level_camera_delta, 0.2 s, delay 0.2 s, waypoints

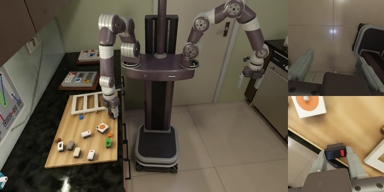R -197 726 788, 0 100 1, -82 0 57, 44. L 613 633 913, 0 100 0, -100 0 6, 94. Base. Camera 770, -1 61 79, 100 2 0

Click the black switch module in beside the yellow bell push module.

R500483500500500500490 L500500500500500500500 B500500500
